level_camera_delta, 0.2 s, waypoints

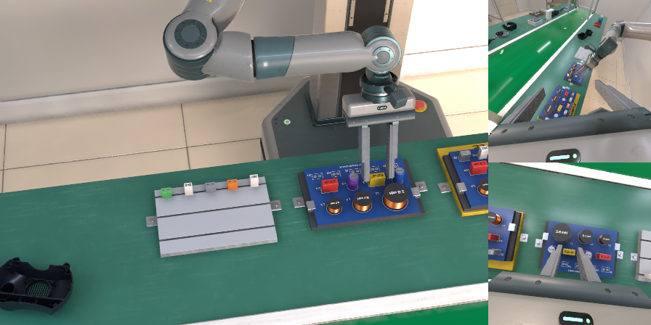R 240 1254 1001, 5 93 -36, -99 0 -15, 38. L 576 994 1061, -76 58 -31, -54 -29 79, 128. Base. Camera 1306, -1 77 63, 100 2 0

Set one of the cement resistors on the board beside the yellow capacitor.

R442470501500500500500 L500500500500500500500 B500500500
